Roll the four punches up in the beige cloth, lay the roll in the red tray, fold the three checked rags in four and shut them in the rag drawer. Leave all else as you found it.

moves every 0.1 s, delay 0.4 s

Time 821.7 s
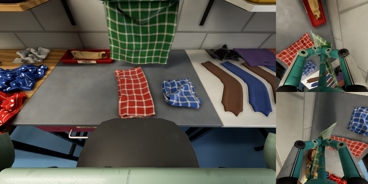C552 R534516376500592538472537411002t500490643i506504642m491504642e576490303 L470516376500592539481462591000t500508642i505498641m490497642e430488302 E500552

hold
hold
hold
hold
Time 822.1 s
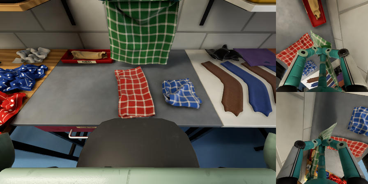C552 R534516376500592538472537411002t500490643i506504642m491504642e576490303 L470516376500592539481462591000t500508642i505498641m490497642e430488302 E500552

hold
hold
hold
hold
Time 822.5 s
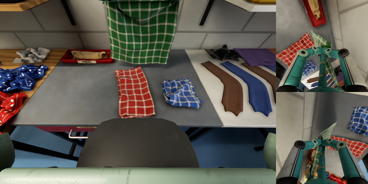C552 R534516376500592538472537411002t500490643i506504642m491504642e576490303 L470516376500592539481462591000t500508642i505498641m490497642e430488302 E500552

hold
hold
hold
hold
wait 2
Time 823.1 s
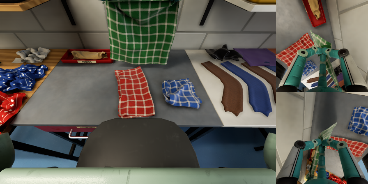C552 R534516376500592538472537411002t500490643i506504642m491504642e576490303 L470516376500592539481462591000t500508642i505498641m490497642e430488302 E500552

hold
R500497499501496498500 L500497487498495498500
R499496499501492497500 L501496475496491496500
R498495499501489496500 L502495465495488495500
R498495498501488496500 L502494462494487494500
R497496499500487495500 L503495462494486494500
R497496499500487495500 L504495464494486495500
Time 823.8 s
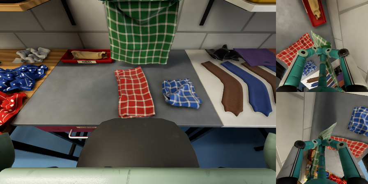C552 R534516376500592539475537411002t500490643i506504642m491504642e575489303 L470516375500593538478463590000t500508642i505498641m490497642e429487301 E500552

R496497500500487495500 L506496465494486495500
R496496499501487496500 L507496466494486495500
R496497499501487496500 L508496466494486496500
R496497499501486496500 L508497467494487496500
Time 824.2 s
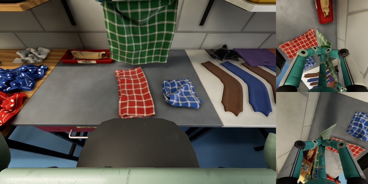C552 R533515376499592539489539409002t500490643i506504642m491504642e574489303 L471515363501595532463471588000t500508642i505498641m490497642e424485297 E500552

R495497500501486495500 L509498468495487497500t500482488
R495498500501486495500 L510498468495486497500
R494498500501486495500 L512498468494486497500
R494498500501485495500 L513498468494485497500
